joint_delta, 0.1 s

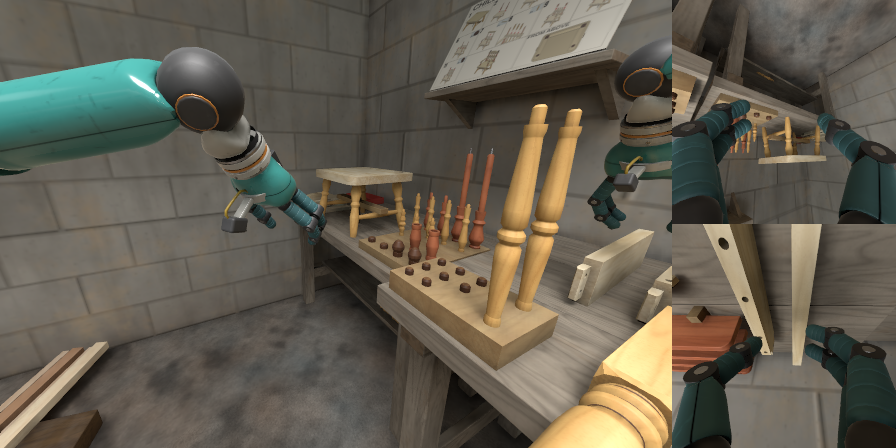R joints 114 55 -93 65 73 -75 -7, 715 -316 815, 30 -37 -88, 67 74 -8, 46, tips 0 -32 146, 12 31 146, -12 31 146. L joints 57 67 -34 132 34 -84 -29, 534 237 799, 65 1 -76, 7 99 7, 72, tips 0 45 145, 12 -43 147, -12 -44 146. Torso joints 365. Base. Head 19 17. Camera 181 31 931, 90 32 -30, 33 -94 0

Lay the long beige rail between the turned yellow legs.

R497500514487519509478501t500500500i500500500 L500499499500499500500501t500500500i500500500m500500500 B500500500 E499500
